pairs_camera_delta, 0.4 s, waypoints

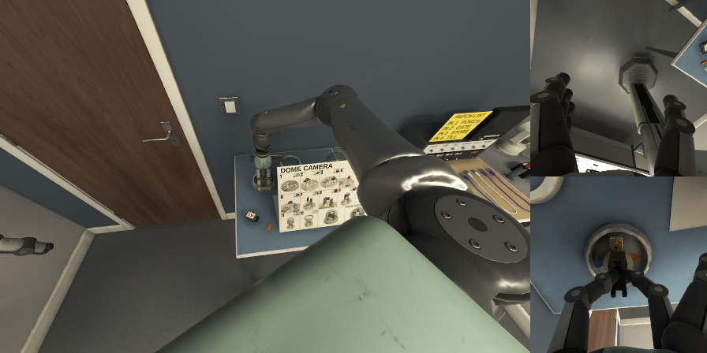R -10 -11 896, 1 61 79, 5 79 -61, 0, tips 0 -8 144, 23 103 129, 0 8 147, -23 103 129. L -426 144 257, 0 63 78, 86 -40 32, 126, tips 0 76 145, 23 -74 147, 0 -74 147, -23 -74 147. Base. Camera 758, 0 -62 -78

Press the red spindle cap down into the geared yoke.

R: position x=+1 y=+7 z=+7 rotation rx=-0.3 ry=+0.0 rz=-0.1 thumb thumb_x=+0 thumb_y=+18 thumb_z=-11 index index_x=+0 index_y=-7 index_z=+6 middle middle_x=+0 middle_y=-32 middle_z=-19 ring ring_x=+0 ring_y=-7 ring_z=+6 | L: position x=+0 y=-1 z=+1 rotation rx=-0.1 ry=+0.0 rz=+0.0 | base forward=+0 left=+0 turn_left=+0.0
